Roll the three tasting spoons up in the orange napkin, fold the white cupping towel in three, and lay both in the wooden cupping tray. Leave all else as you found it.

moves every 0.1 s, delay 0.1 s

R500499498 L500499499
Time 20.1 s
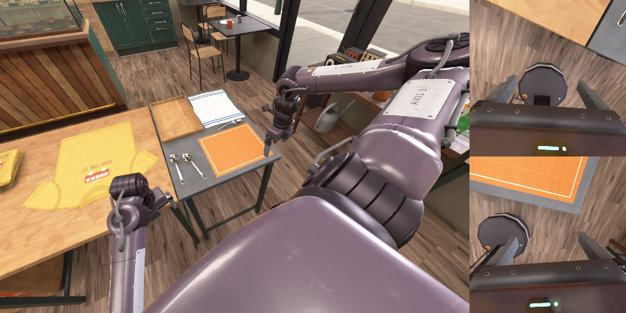C551 R543638374500600500572500570110e590535326 L435652303500600500571500570110e453623218 E456551

B502498499
B506492495
B511483490
B516475486
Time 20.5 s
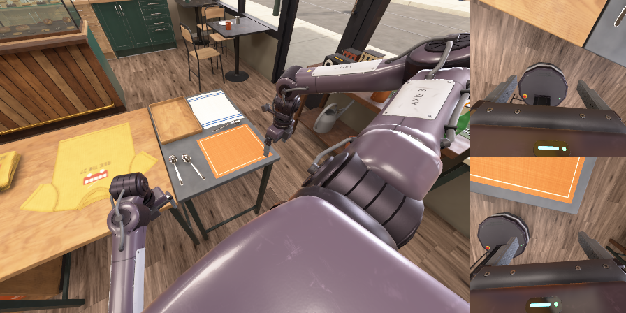C551 R544637374500600500571500570110e590535327 L435652304500600500571500570110e453623218 E456551

B521467482
B525460477
B528455474
B531451472
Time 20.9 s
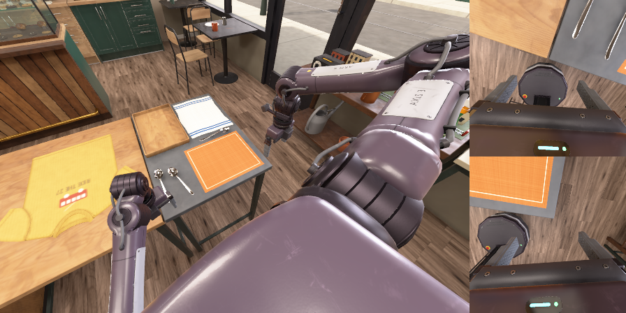C551 R544638374500600500571500570110e588535324 L435652304500600500571500570110e452623215 E456551

B533448470
B534446469
B534445469
B534446469
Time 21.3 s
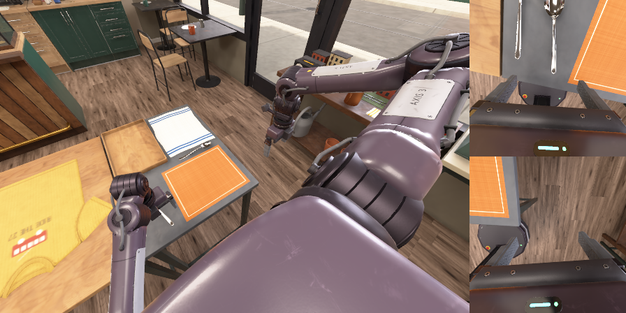C551 R544638374500600500572500570110e590535326 L435652304500600500571500570110e453623218 E456551

B532448470
B530451472
B528456475
B525462478
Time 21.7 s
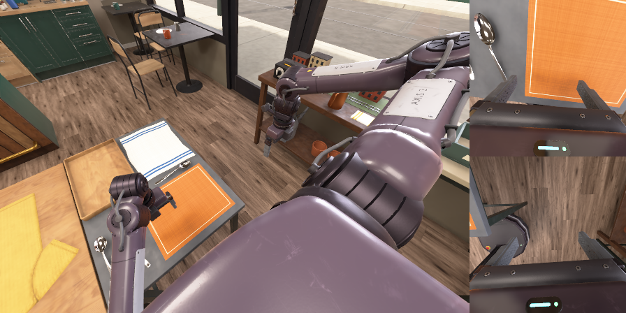C551 R543638373500600500571500570110e588534323 L435652303500600500571500570110e452623214 E456551

B521468482
B516475486
B511484490
L500499497 B505492495
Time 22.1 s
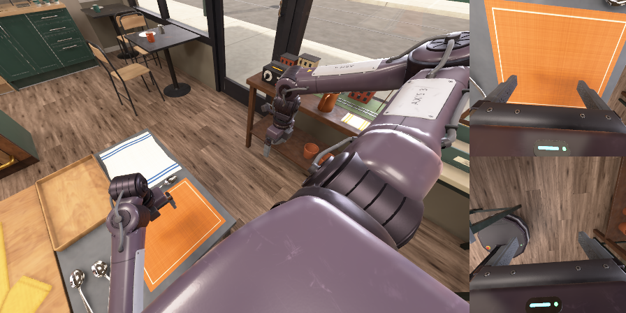C551 R543638373500600500571500570110e589534324 L435652302500600500571500570110e452623215 E456551

hold
hold
hold
hold
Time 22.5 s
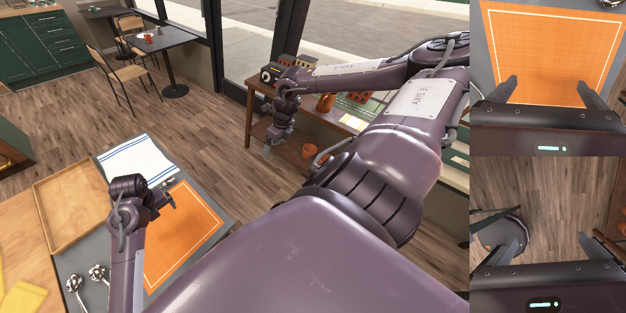C551 R543637374500600500571500570110e590534326 L435652303500600500571500570110e453623218 E456551

hold
hold
hold
hold
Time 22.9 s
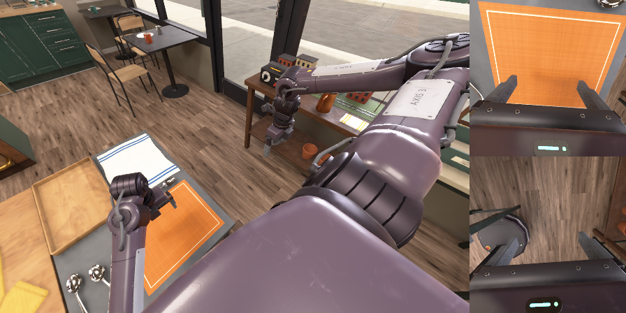C551 R543638373500600500572500570110e590535326 L435652303500600500571500570110e453623218 E456551

hold
hold
E510501
E534505
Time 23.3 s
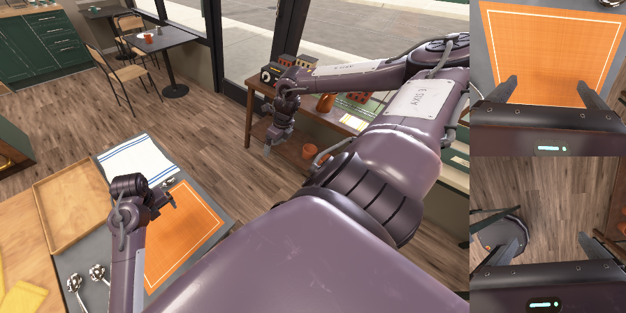C551 R544638373500600500572500570110e590535326 L435652303500600500572500570110e453623218 E456551

E568510
E599514
E618517
E620517
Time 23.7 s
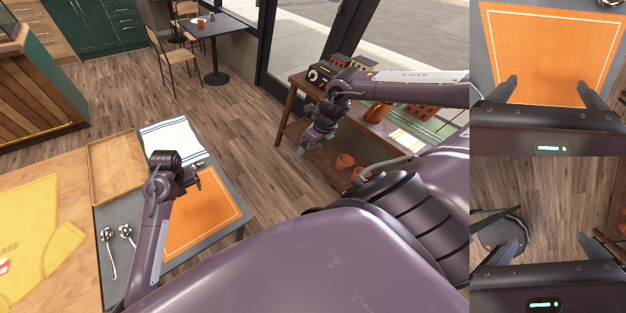C554 R584637355500600500589500545110e614534295 L460651321500600500589500545110e451622234 E474554

E604515
E573510
hold
hold
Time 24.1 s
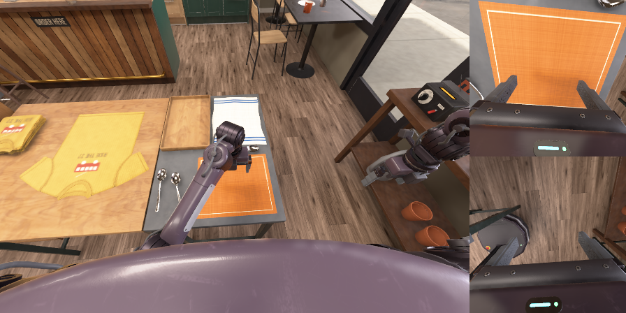C557 R627636311500600500600500504110e630533244 L500650331500600500600500504110e456621256 E498557

hold
hold
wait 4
R497500499500500501500
R493503501501499503500
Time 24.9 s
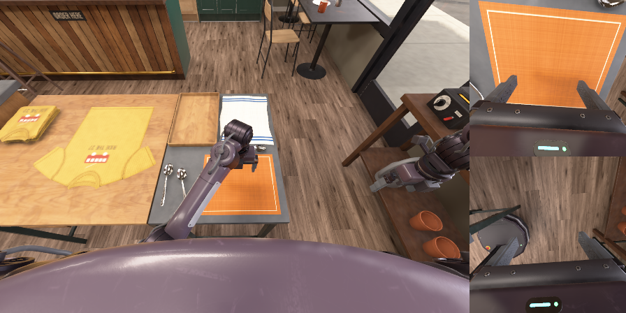C557 R630636306500600500600500501110e630533240 L503650331500600500600500501110e457621258 E500557

R488505503501499505500e503514500
R483507505502499506500e503520502
R478509507502498508500e503521503
R472511509502497510500e503526505
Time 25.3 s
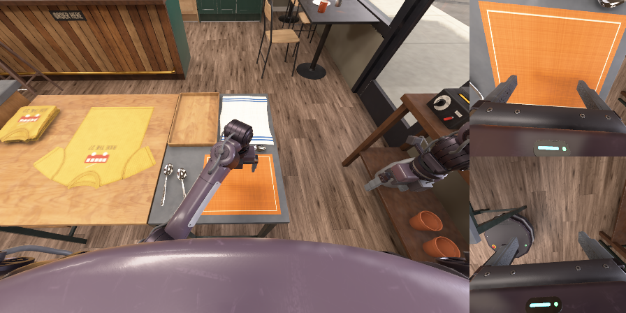C557 R625638308493600501600507502110e631537240 L503650331500600500600500501110e457621258 E500557

R467512512503495512500e503530506
R462513515503494513500
R458515517503493513500
R454517518503491513500e497535519
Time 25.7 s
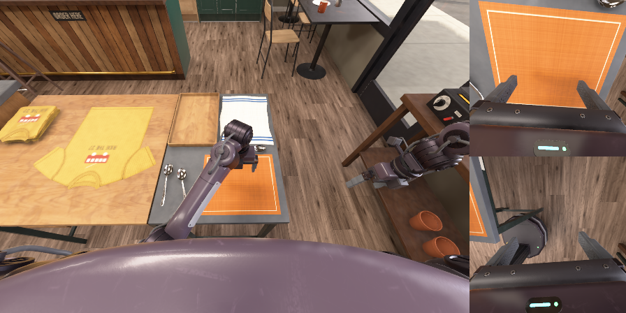C557 R611644314475597504596524510110e632549242 L503650331500600500600500501110e457621258 E500557

R452517519503490513500e494535523
R448516521504488512500e491534528
R444517520503486511500e487531533
R441513522504484510500e483529539
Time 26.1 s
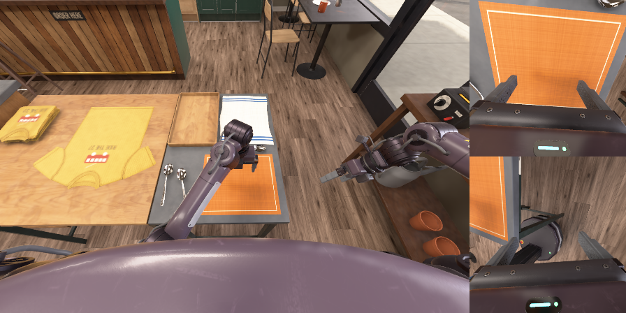C557 R590652322456590502587542526110e629564252 L503650331500600500600500501110e457621257 E500557

R438510523505482509500e478526544
R436506523505480507500e474518546
R437501522506478505500e470511549
R439497521507477503500e467504549
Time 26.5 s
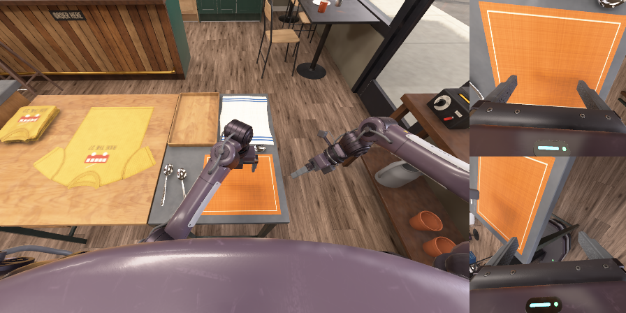C557 R563657333444583493570551551110e620574270 L503650331500600500600500501110e457621257 E500557

R443494520508477501500e464497548
R448491520509477499500e461491547
R453488520510477497500e459485544
R459486520510477495500e457480539
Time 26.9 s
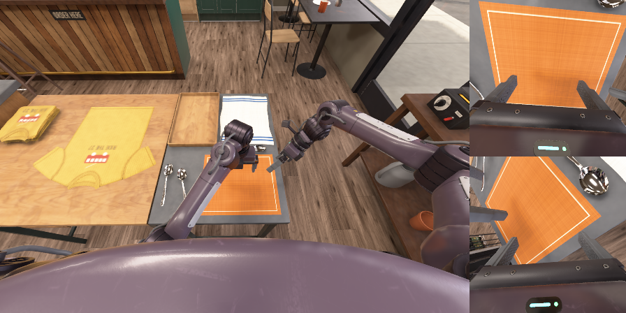C557 R538655342447583482545545577110e605574290 L504650331500600500600500501110e457621257 E500557

R465485520511478493500e456476536
R472487520510480491500e455475529
R478492518509483490500e455477524
R483497516508486489500e457478517
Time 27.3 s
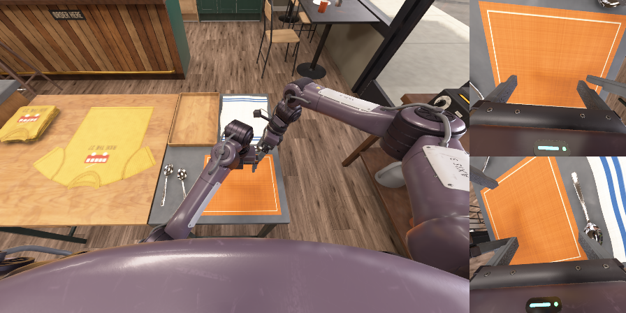C557 R522650351462590480519529594110e587563305 L504650331500600500600500501110e457621257 E500557

R489501515508489488500e459482514
R493501516508491489500e463484509
R496500516508493490500e467486508
R498498516507494490500e468489504
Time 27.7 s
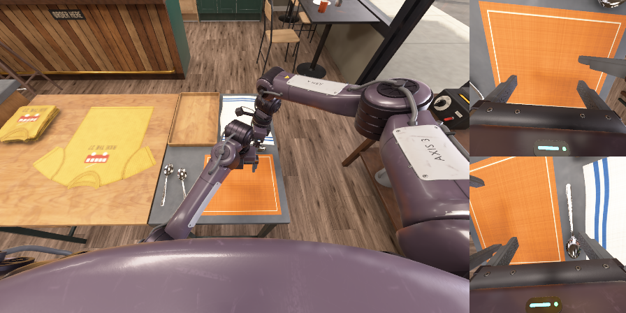C557 R517650359481597486504515599110e570555311 L504650331500600500600500501110e457621257 E500557

R499496515507495491500e471491503 Le501499502
R498494514507495493500e477491501
R499493512506496494500
R500496508504497495500
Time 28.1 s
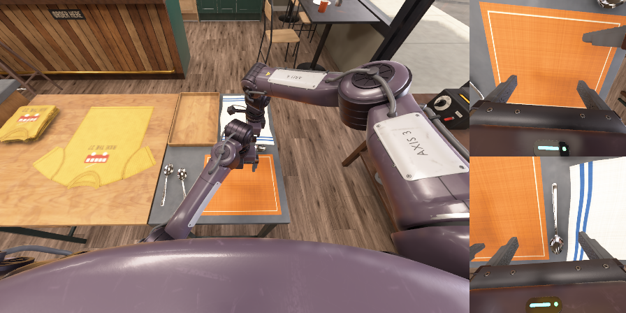C557 R516648367495600496497504600110e559549312 L504650331500600500600500501110e457621257 E500557

R500495506503498497500
R500497502
hold
hold
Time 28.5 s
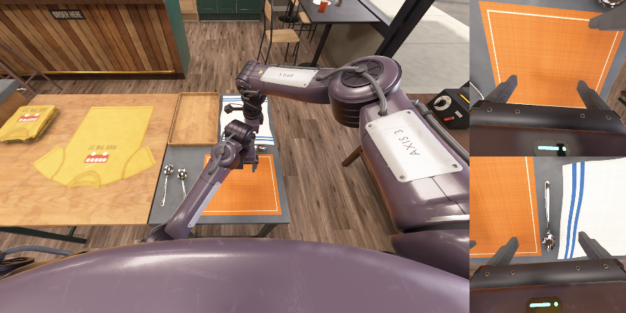C557 R516647370500600500494500600110e555548313 L504650331500600500600500501110e457621257 E500557

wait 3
R500499497
hold
hold
R500499498
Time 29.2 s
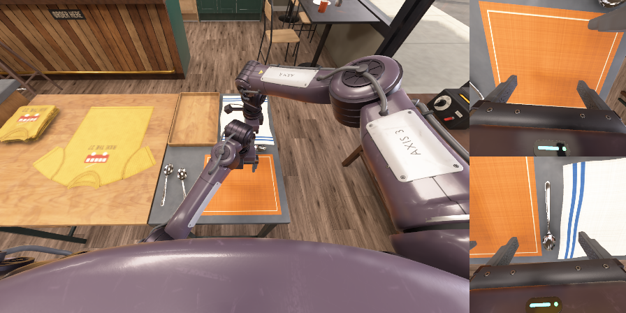C557 R516647370500600500494500600110e556548313 L504650331500600500600500501110e457621257 E500557

L500499500501500500500
L500496505504500501500
L501492514508500502500
L503487522513500502500
L506482528518500501500e488495517
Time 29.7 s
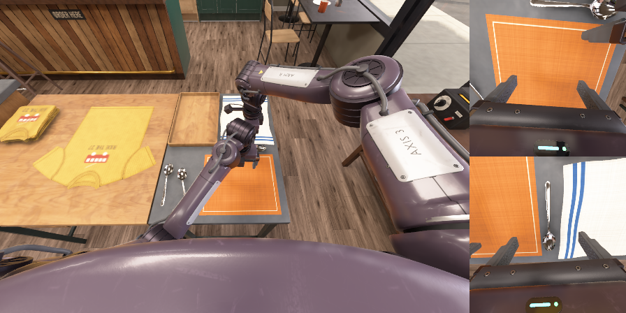C557 R516646370500600500494500600110e556548313 L505647335498600509600502501110e456621259 E500557

L509476533523501501500e485493520
L512472535525502500500
L516469534526504498500
L520469530526506495500
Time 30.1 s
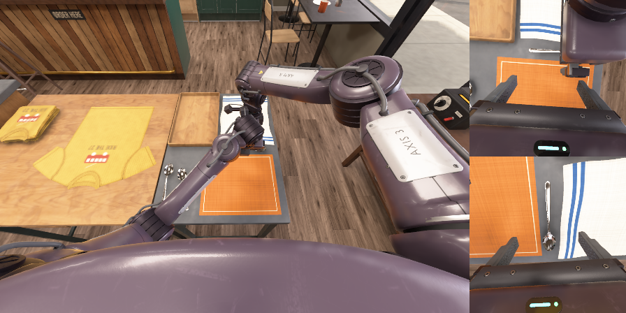C557 R516647370500600500494500600110e556548313 L509637350497590543600503500110e448618269 E500557

L521471523525508493500e470480530
L521478514521511493500e467474531
L518488505515514492500e466470529
L510499497509514492500e464466526
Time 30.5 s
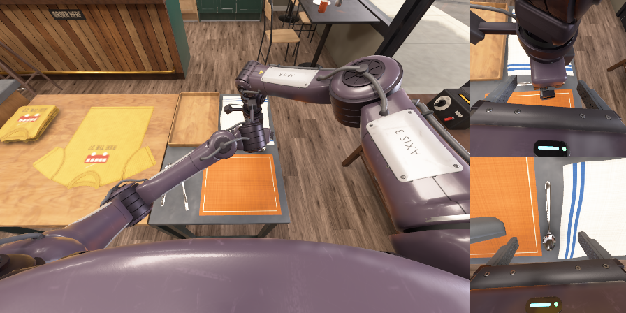C557 R516647370500600500494500600110e556548312 L519626359513570570599496485110e434608282 E500557

L499510490501514494500e464462523
L486520485494513496500e464459519
L470527481487509498500e464457514
L454531477481504501500e466456509
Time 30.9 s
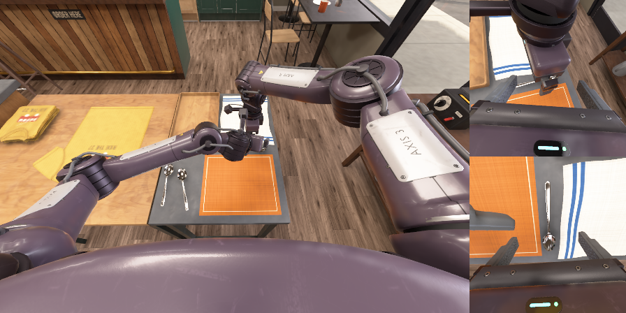C557 R516647369500600500494500600110e556548312 L516632355532569565594488467110e418591292 E500557

L441530474477498504500e469456505
L431527472475492506500e472460500
L425522470474487507500e474462496
L425515468475484507500e477464493
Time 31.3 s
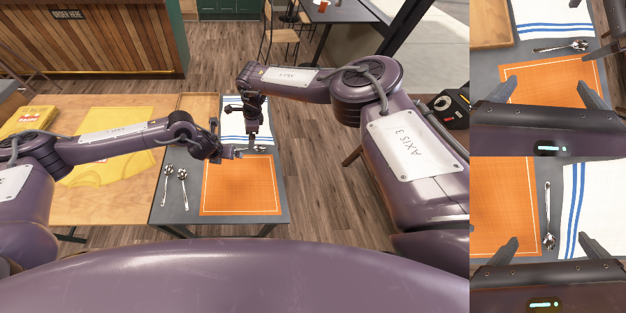C557 R516647369500600500494500600110e556548312 L489645343524589540596483478110e403573294 E500557

L430508468477482508500e482472492
L438502469480481508500e485478491
L448499471483482507500e488480492
L459497474486484506500e492484494
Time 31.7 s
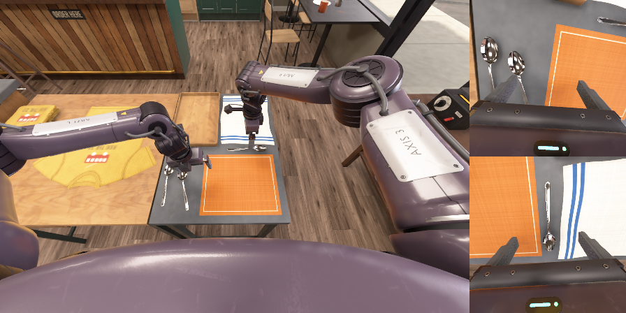C557 R516647370500600500494500600110e556548312 L457648328506599511599492513110e391557288 E500557

L470496479490487505500e496490496
L482496486493492504500e497493498
L492498493
L499499497499499501500
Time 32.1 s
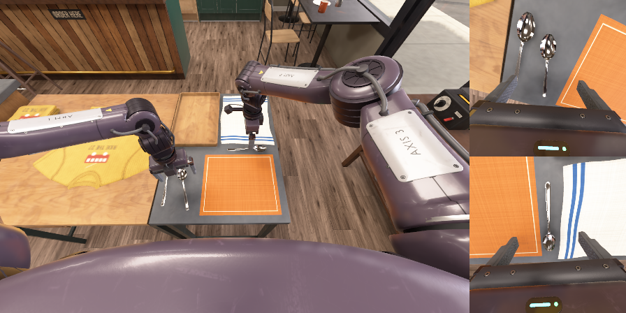C557 R516647370500600500494500600110e556548313 L448647322500600500596500527110e389554285 E500557

L501499499
hold
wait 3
L502498498
hold
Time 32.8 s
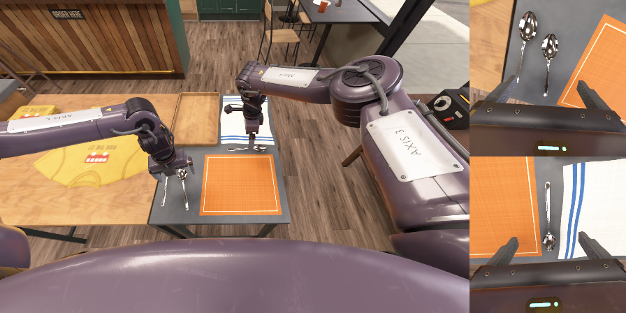C557 R516647370500600500494500600110e556548312 L448647322500600500596500527110e389554286 E500557

hold
hold
R501501498 L501501499
R501507498e496508500 L501507499e502508502
R501515498e496516500 L501515499e502516502
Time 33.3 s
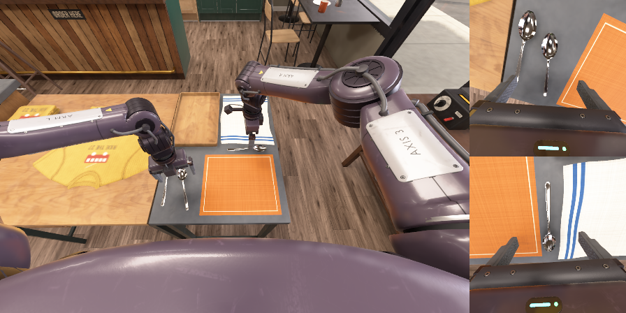C557 R516647370500600500494500600110e556548312 L448647322500600500596500527110e389554286 E500557

R501519499e497522500 L501519499e501521501
R501517499e497521500 L501518499e502519501
R501512498e497516500 L501512499e501515500
Le501507501
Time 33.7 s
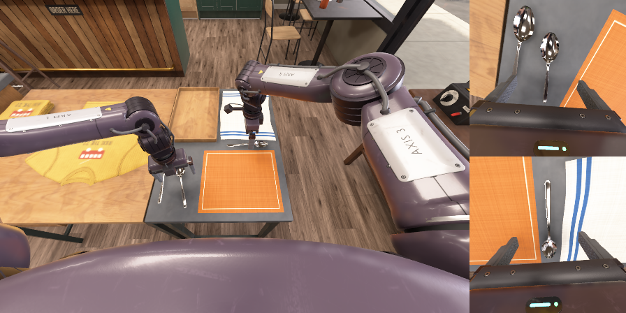C557 R516646369500600500494500600110e556546312 L448646322500600500596500527110e389553286 E500557

hold
hold
hold
L501500499
R501501499500500500460 L501501499500500500460
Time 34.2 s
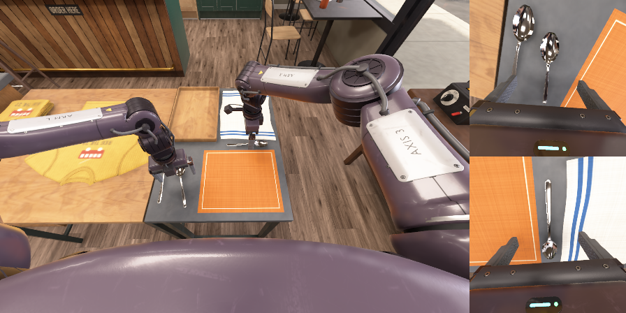C557 R516647369500600500494500600110e556547312 L448647322500600500596500527110e389554286 E500557

R502506499500501500460 L501506499500500500460
R502511499501501500460 L501511498500500500460
R501513499501501500500 L501513498
R501512499500502500500 L500512499500500500460
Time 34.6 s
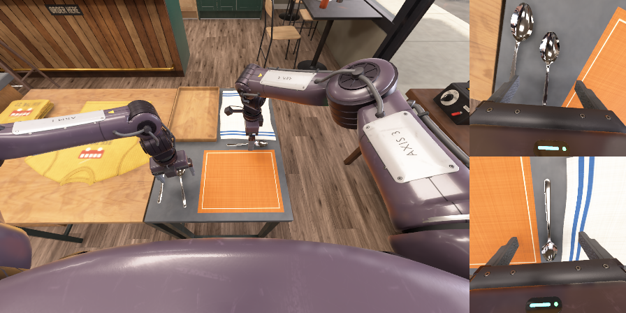C557 R517650370500600500495500600110e556549313 L448650322500600500596500527095e389556286 E500557

R501512499500502501460 L500512499500500500460
R502512499501501501460 L501513498501500500462
R503512499500501500465 L501512499
R502512499500502500500 L501512499
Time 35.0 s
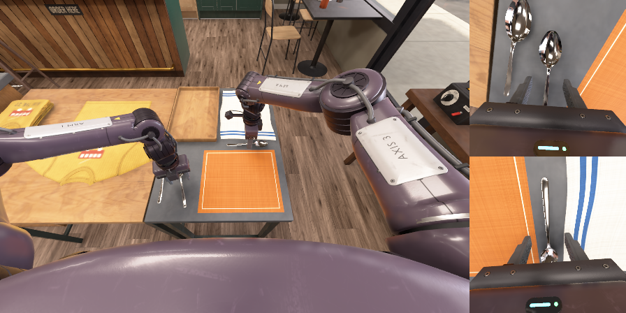C557 R517655370500600500497500600052e555553312 L448656322500600500596500527049e390558286 E500557

R501513498 L500512499
R501511498 L501511499
R501505498 L501506499
hold
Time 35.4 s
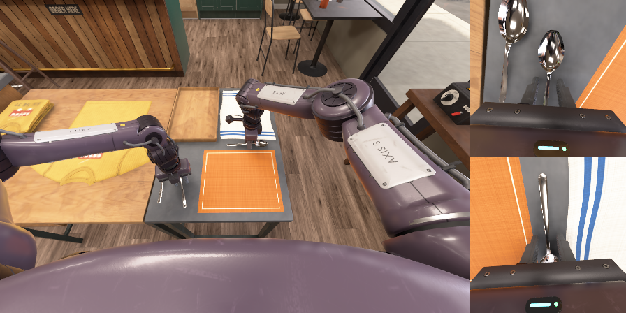C557 R517661370500600500499500600032e552558312 L448661322500600500596500527032e391561287 E500557

hold
R501499499500500500468 L501499499500499500468
R501499499 L501499499
hold
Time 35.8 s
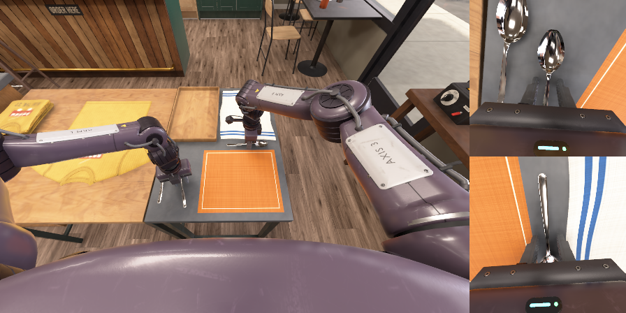C557 R517662370500600500499500600032e552558312 L448662322500600500596500528032e391561287 E500557

hold
hold
hold
hold
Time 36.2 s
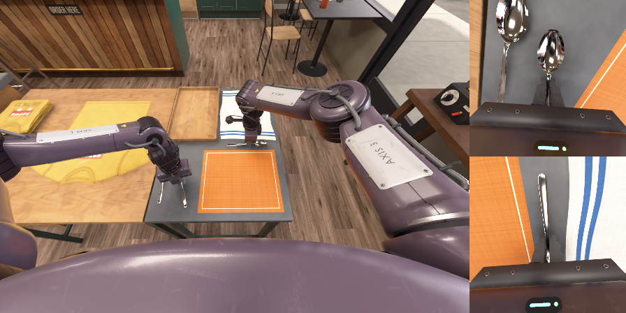C557 R517662370500600500499500600005e552558312 L448662322500600500596500528006e391561287 E500557

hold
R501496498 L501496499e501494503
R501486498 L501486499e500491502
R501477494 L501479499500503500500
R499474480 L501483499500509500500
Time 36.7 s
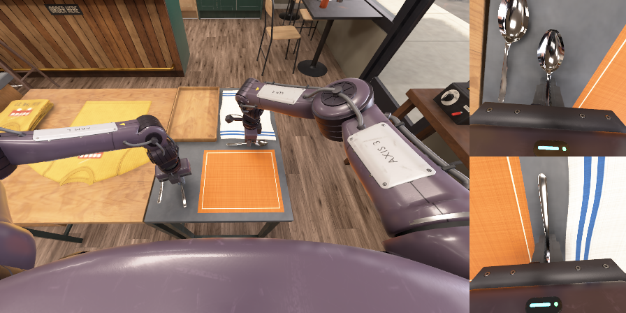C557 R517658370500600500499500600005e555554312 L448658322500600500596499528006e390558286 E500557

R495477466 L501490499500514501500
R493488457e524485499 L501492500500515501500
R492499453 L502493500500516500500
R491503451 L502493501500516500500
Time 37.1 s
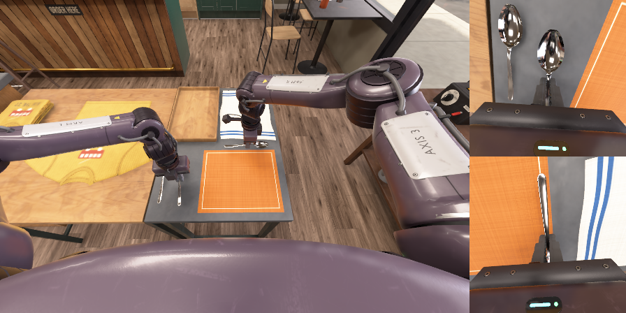C557 R514650358500600501499499600005e564547312 L448653322500600500599500510006e390556287 E500557

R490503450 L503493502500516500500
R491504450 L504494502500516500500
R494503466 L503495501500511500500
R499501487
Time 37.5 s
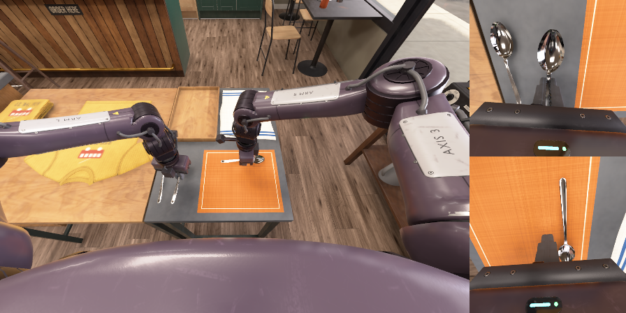C557 R510652336500600501499499600000e571548311 L449651323500600500599500485006e391555287 E500557

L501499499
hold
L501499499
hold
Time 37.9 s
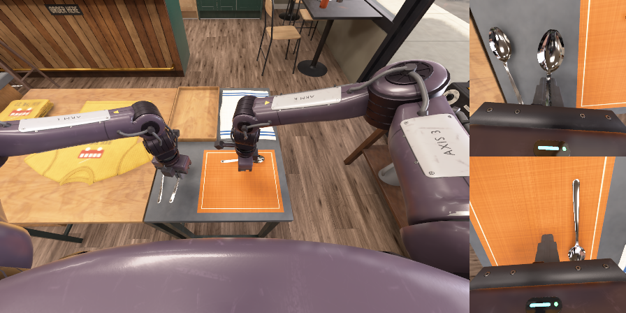C557 R510652333500600500499500600000e572548311 L449650323500600500598500482006e391555288 E500557

hold
R502499514501499500516
R504499529500498500532
R505499534500497500500
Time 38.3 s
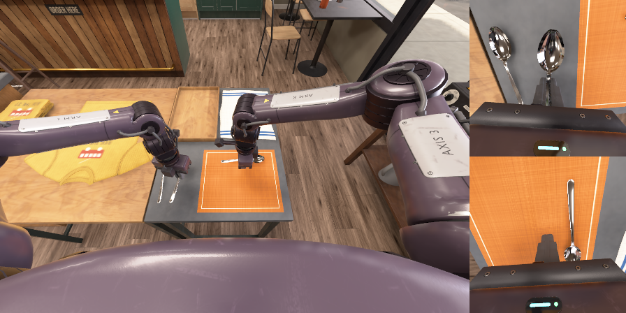C557 R510652338500600501498499600000e571548312 L449650323500600500598500482006e391555288 E500557

R505499532500497500500
R503498519
hold
hold
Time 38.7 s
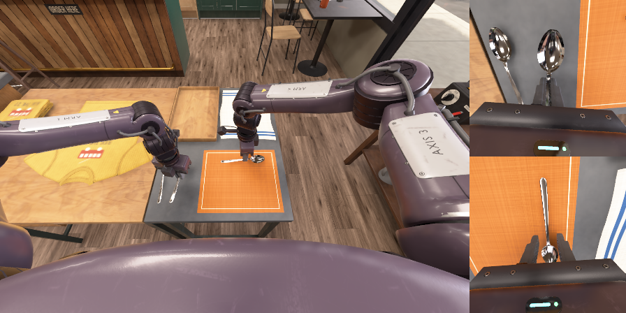C557 R511652348500600500495500600032e567549312 L450650323500600500598500482006e391555287 E500557

hold
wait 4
R501500499
R502500500
hold
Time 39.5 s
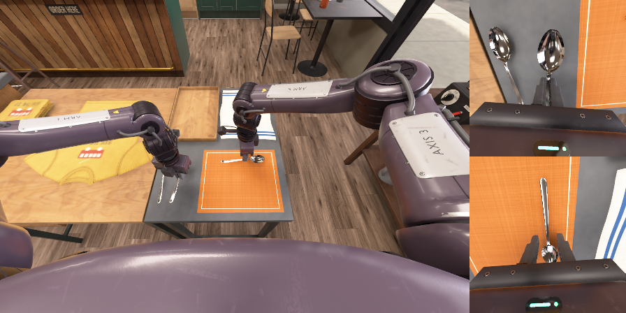C557 R511652349500600500495500600032e567549312 L450650323500600500598500482006e391555288 E500557

R501499499
hold
R501501499 L501499499500502500500
R501511499 L501498500500508500500
R501521498 L502498501500515500500
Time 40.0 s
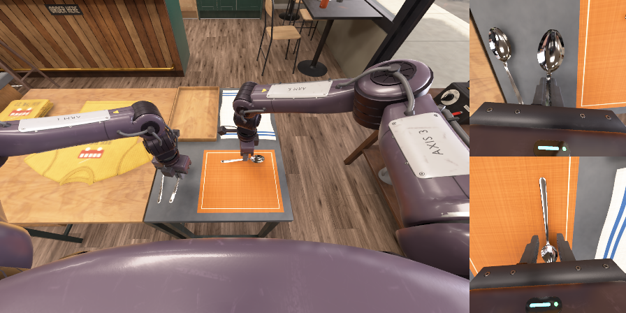C557 R511652349500600500495500600032e567549312 L450650323501600500598499481006e391555288 E500557

R501519498 L503498501500518500500
R501511499500500500468 L503497501500519500500
R501504499 L503497501501519501500
R501499499 L503498501501518501500
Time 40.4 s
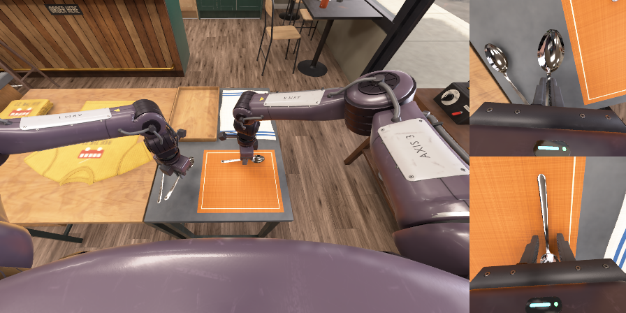C557 R511660349500600500495500600032e565553312 L450649324501600499590499456006e391554288 E500557

R501488499 L503498500500518500500
R500478496e503487500 L503497501500519500500
R498475484e508482500 L503497501500519500500e504494504
R497478470500501500500 L503497501500518500500
